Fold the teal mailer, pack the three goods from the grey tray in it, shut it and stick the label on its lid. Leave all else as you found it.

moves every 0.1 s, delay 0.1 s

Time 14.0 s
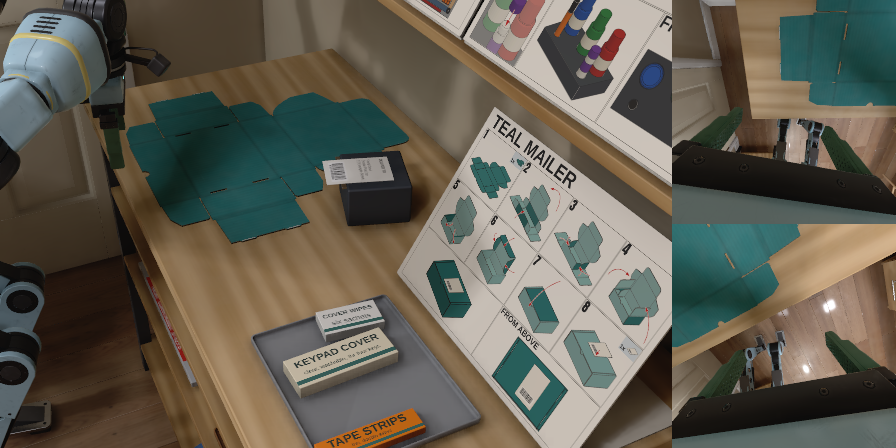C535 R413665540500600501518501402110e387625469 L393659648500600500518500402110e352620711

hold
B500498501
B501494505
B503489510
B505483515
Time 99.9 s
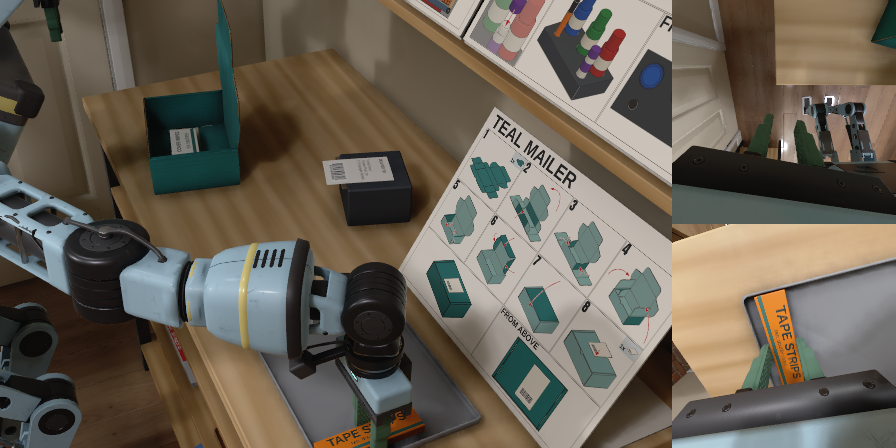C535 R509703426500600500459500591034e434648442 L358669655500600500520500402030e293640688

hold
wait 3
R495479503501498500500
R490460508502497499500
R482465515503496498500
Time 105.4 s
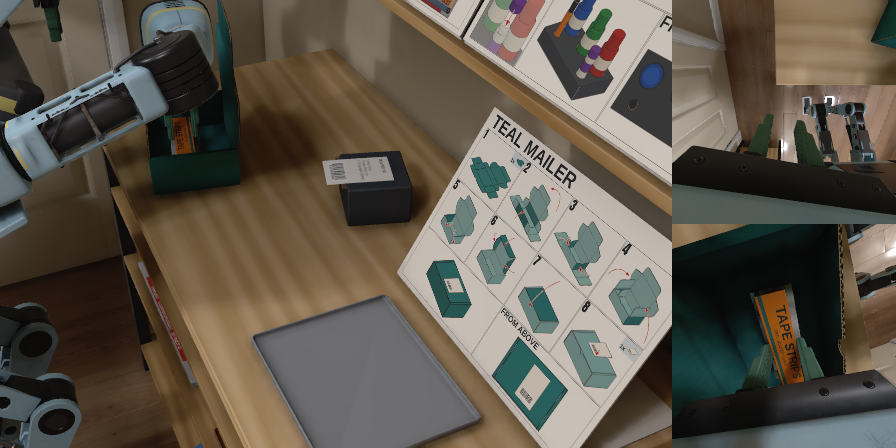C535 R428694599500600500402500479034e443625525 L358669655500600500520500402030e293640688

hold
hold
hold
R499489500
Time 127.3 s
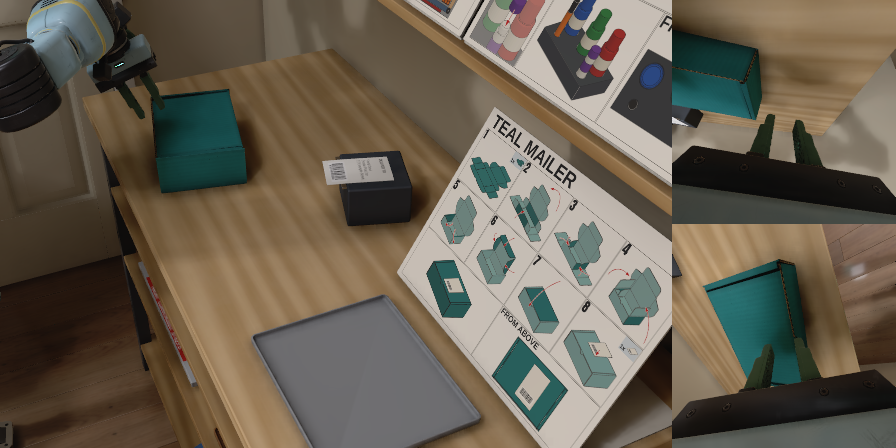C535 R420675590540591513411542480030e390624507 L407676642565575511484499599026e328625699

R544492477508496491500e499504465
R545495478508497492500
R545497478507497493500
R546500478507498493500
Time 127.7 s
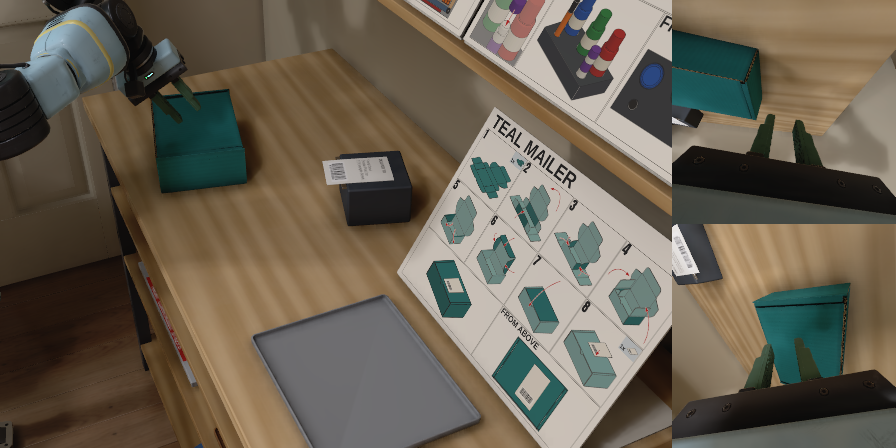C535 R440673580549583525418554481030e390628493 L407676642565575511484499599026e328625699

R546500479507499493500
R545501479507499493500
R545502479507499493500
R545503478508499493500
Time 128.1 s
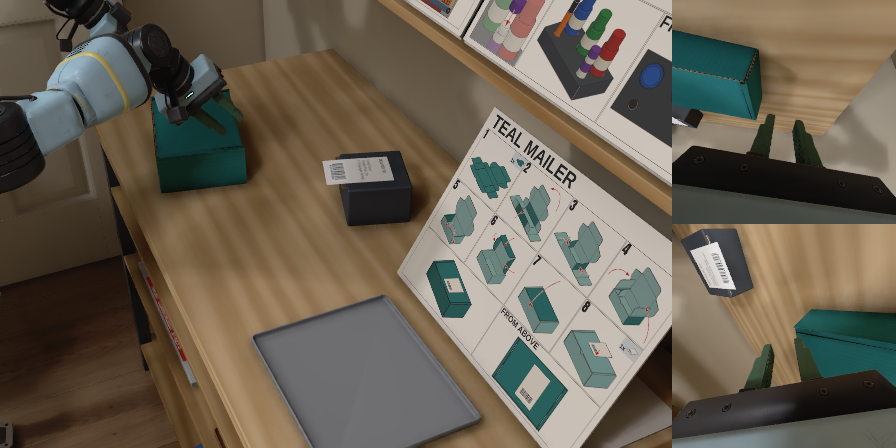C535 R460673570557575534425564485030e390635486 L407676642565575511484499599026e328625699

R545503479508498492500
R544505479507498491500e499515491
R544507479507498490500e501516496
R543510479508497489500e501522496
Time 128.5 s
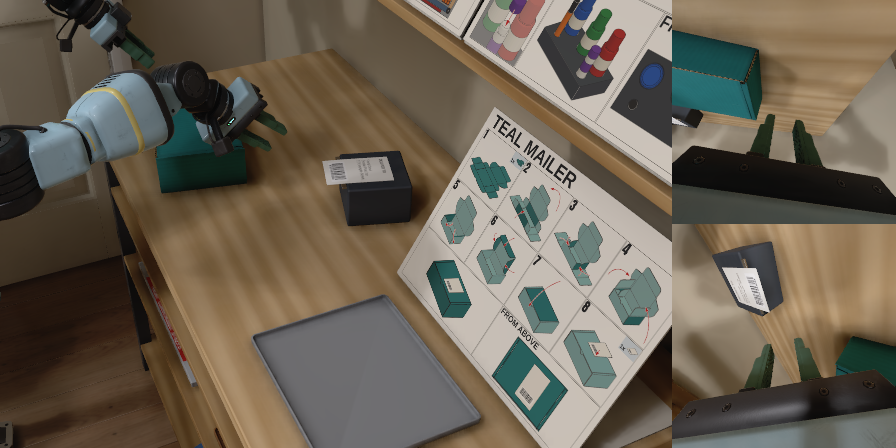C535 R477675562564564542433573490030e390640483 L407676642565575511484499599026e328625699

R539512481508497489500e501522499
R524509488505498493500
R508501497
R500501501
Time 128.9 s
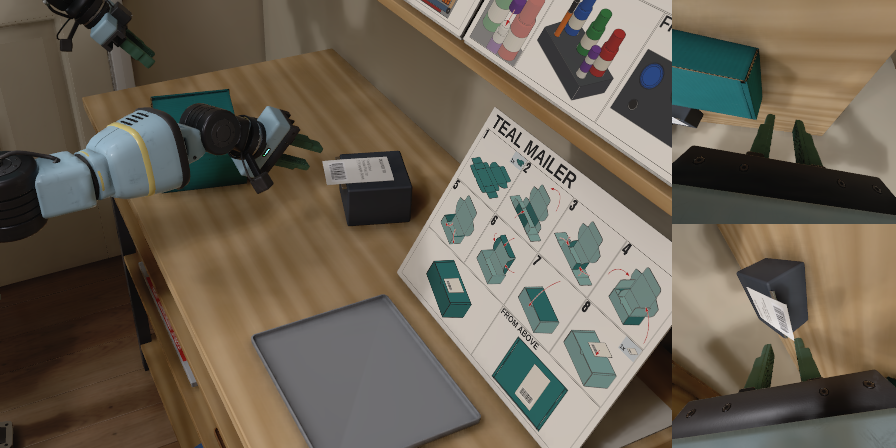C535 R490679554569552550443582494030e390648482 L407676642565575511484499599026e328624699

hold
R501501501
R507510502
R513519502
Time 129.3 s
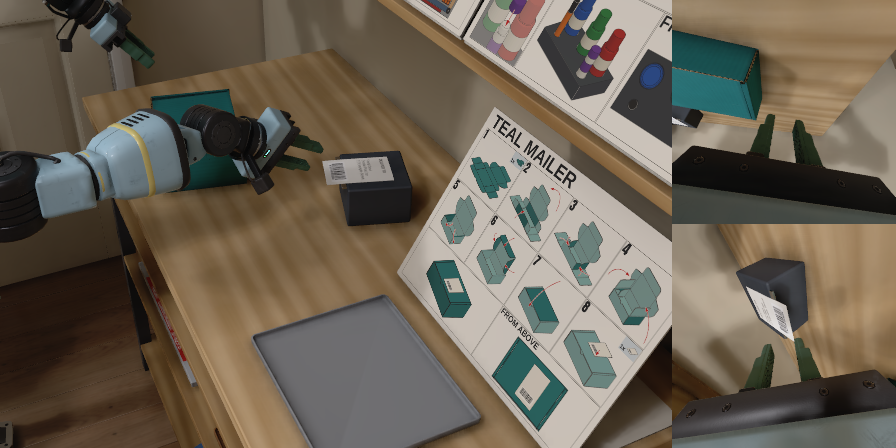C535 R490679555570552550443582494030e390649482 L407676642565575511484499599026e328624699

R515517502500499500500
R514509502
R511502501
R509498501
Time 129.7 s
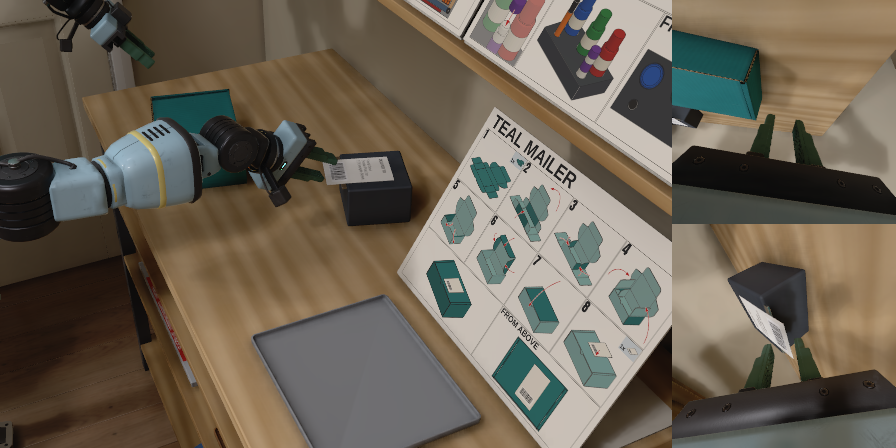C535 R497685555569552550443582493030e392654491 L407676642565575511484499599026e328624699

R505494501
R502493500
R501494500
hold
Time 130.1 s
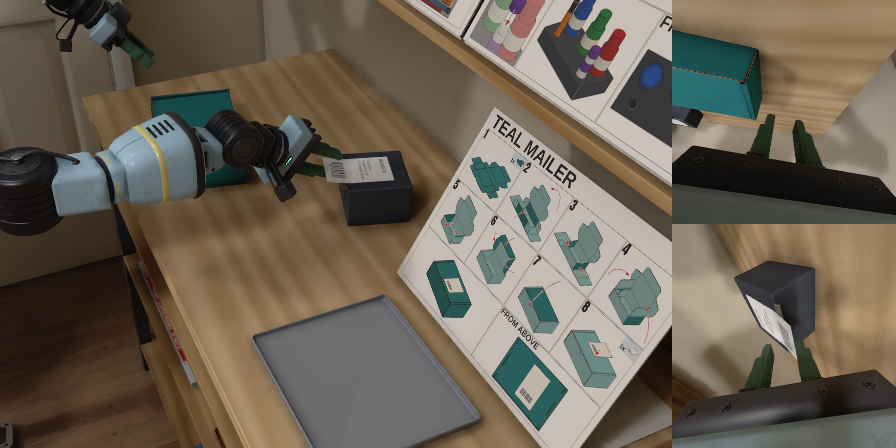C535 R498683556569552550443582493030e393653492 L407676642565575511484499599026e328624699

hold
hold
R501500500500500500470
hold
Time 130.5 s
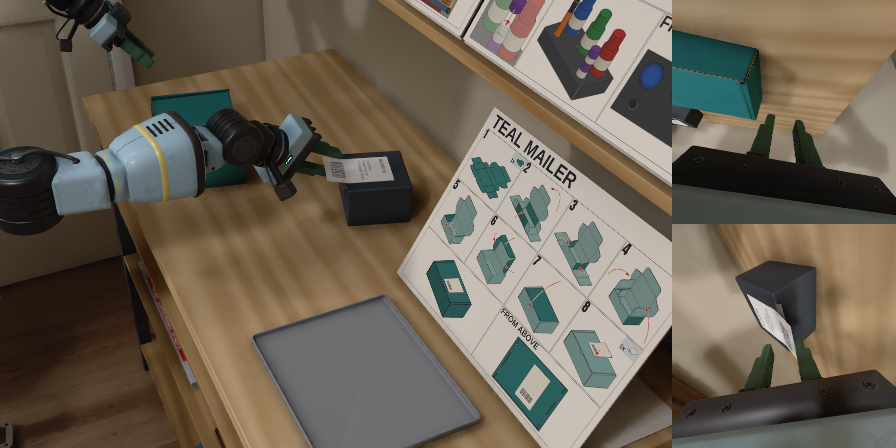C535 R499683556569552550443582493030e393653492 L407676642565575511484499599026e328624699

hold
hold
hold
hold
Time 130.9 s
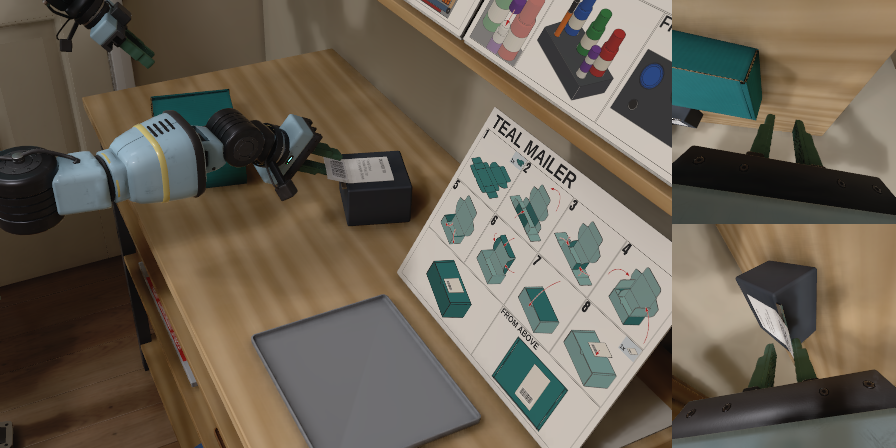C535 R499683556569552550443582493016e393653493 L407676642565575511484499599026e328624699

hold
hold
hold
hold
R501491500 L500500500500500500474
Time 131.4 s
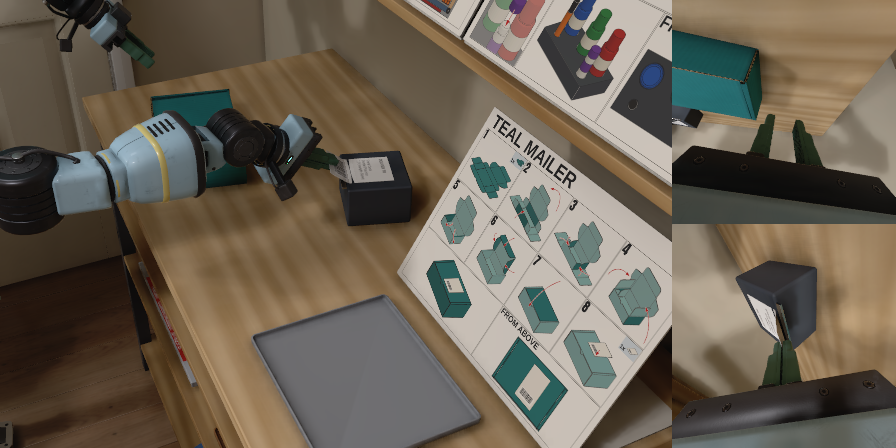C535 R499683556569552550443582494000e393653492 L407676642565575511484499599026e328624699

R503482500
R504471501
R503469502 L501500499500502501500
R496467505 L506499496502510506500
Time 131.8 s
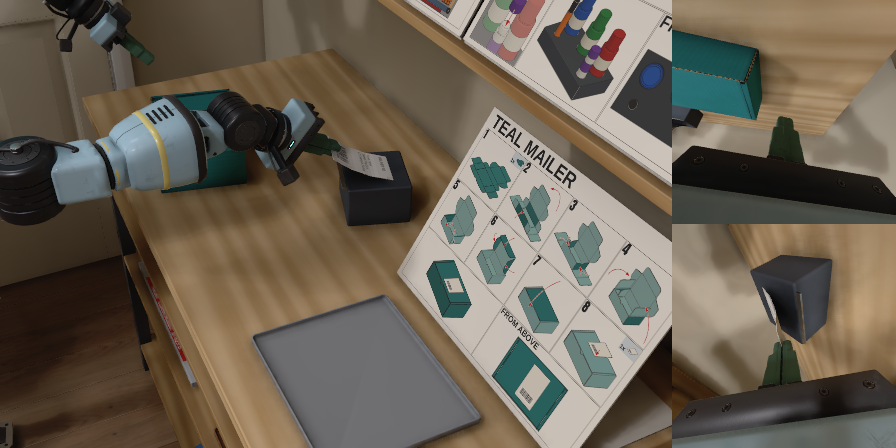C535 R500672556569552550443582494000e393648495 L407676641564576511485499599000e328624699

R486468510500499500500 L511499493504519510500
R472475516499498500500 L514498491505523512500
R461484522499498500500 L516497491504524512500
R456491525 L518496490503525511500
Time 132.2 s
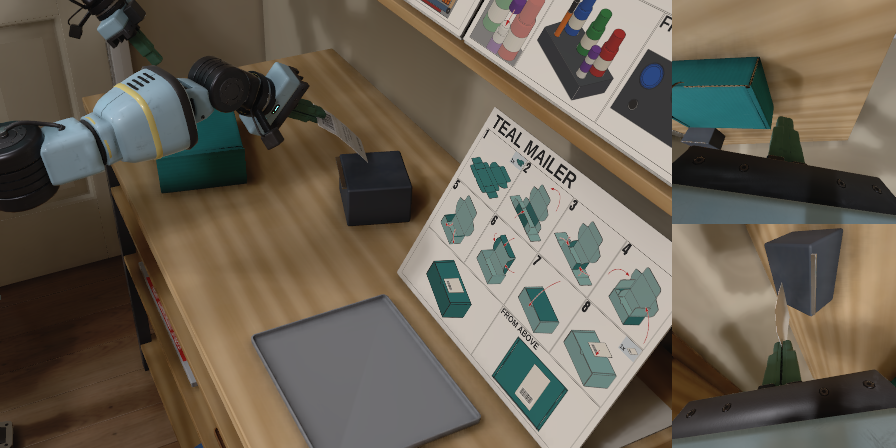C535 R491662562568552551443582492000e392642491 L412676638554584500512493599000e330624697

R455493526500498500500 L519497489503526510500
R455495526e494486489 L520496489502527509500
R455496526 L520497489501527508500e521505483
R454498527501499501500 L520497489500527507500e523505480
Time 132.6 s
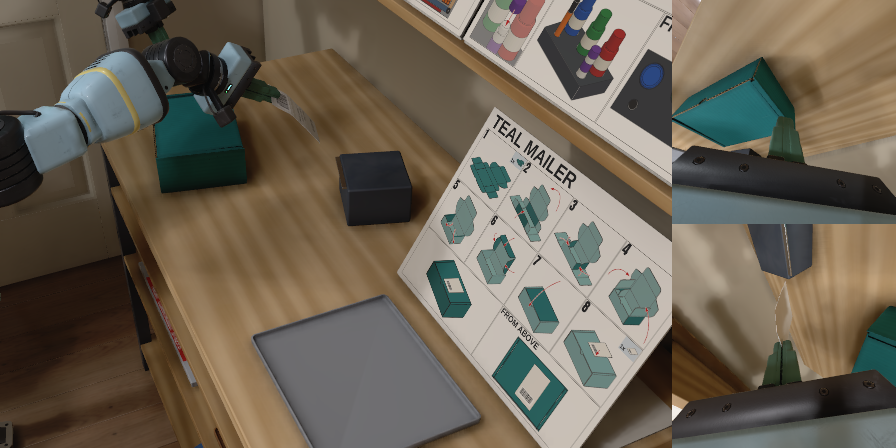C535 R472659573567552552444582491000e389636484 L420675634537592484550495586000e338625692

R454498527 L520497489499526506500
R455501526501499501500 L520499490498526506500
R455501526500498501500 L520499491497527505500
R455503527500498500500 L519500491496527504500
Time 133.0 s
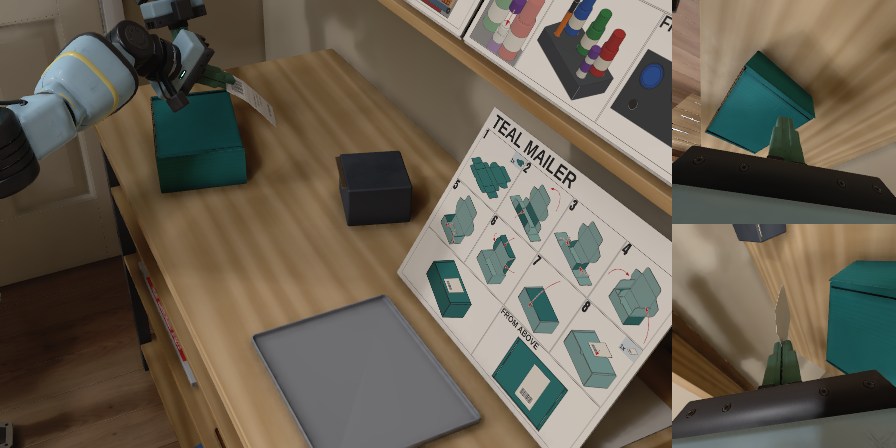C535 R449659587566552554443582491000e389633485 L430674629516594469583504556000e351630678

R457504527500498500500 L517502491495526503500
R462508524500498500500 L513504493494524502500
R467509521499498500500e503497515 L511504495494520501500
R472508517499498500500 L508504496495516501500
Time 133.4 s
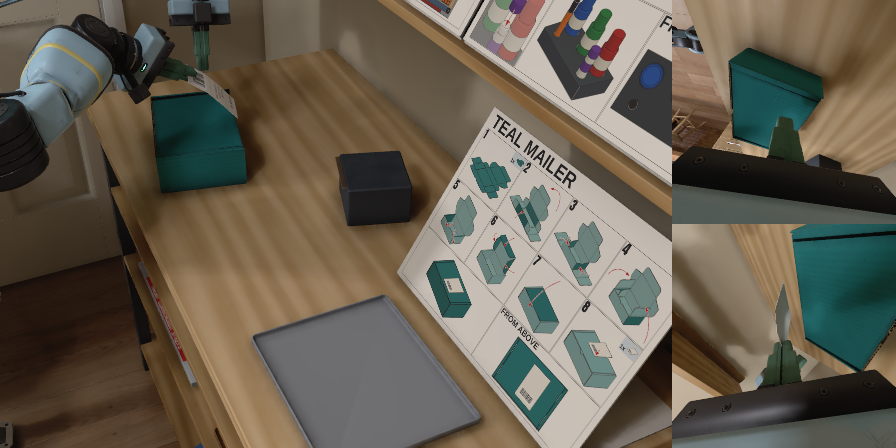C535 R434661596565552556443582489000e390633489 L435675626500591459596511526000e359634666

R485504509 L504502498497509500500
hold
R500500500
L500500500501500500500
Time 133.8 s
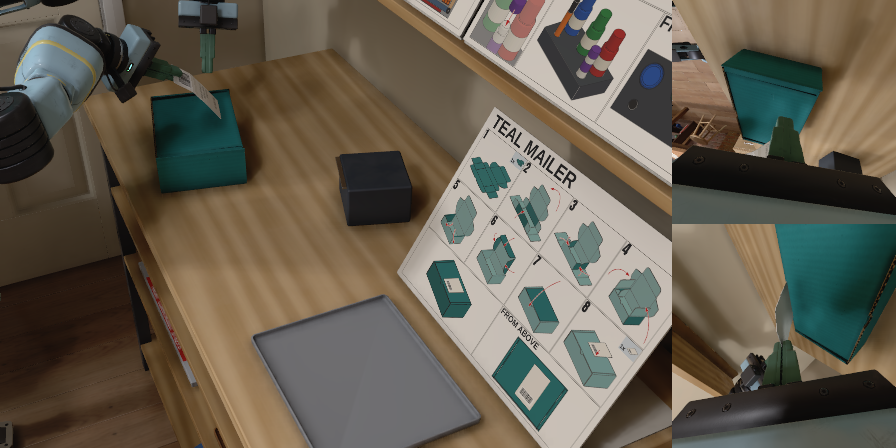C535 R429662600564552556444582488000e391632493 L437676625495589456598513514000e363637657

hold
hold
R501508500 L501501498
R501516500 L501503496
